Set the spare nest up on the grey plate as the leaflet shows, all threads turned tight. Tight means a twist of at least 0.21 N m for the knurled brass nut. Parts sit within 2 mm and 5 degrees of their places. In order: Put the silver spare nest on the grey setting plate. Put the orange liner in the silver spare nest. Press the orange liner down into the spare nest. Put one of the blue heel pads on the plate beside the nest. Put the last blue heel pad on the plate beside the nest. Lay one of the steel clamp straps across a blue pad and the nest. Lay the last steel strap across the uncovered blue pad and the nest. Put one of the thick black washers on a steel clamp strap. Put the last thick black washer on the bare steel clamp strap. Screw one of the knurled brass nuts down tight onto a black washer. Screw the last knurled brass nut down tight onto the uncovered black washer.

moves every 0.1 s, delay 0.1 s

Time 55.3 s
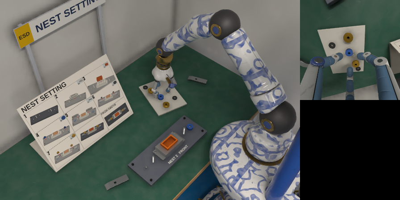C549 R512784515499600501401499515042t500471647i525515647m475515647e556666475

R500505501
R500502500
hold
hold
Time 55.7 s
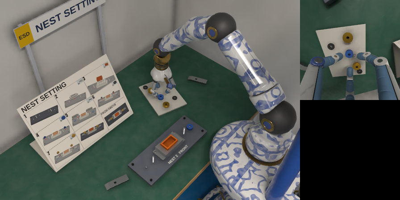C549 R511786516500600500401500516042t500471647i525515647m475515647e556667476

R501504500
R501509501
R501513501
R501513502501500500500
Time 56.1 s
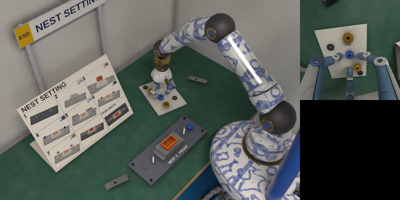C549 R512789516500600500401500516042t500471647i525515647m475515647e555669477

R501514501
R501514500
R500512501
R500510500
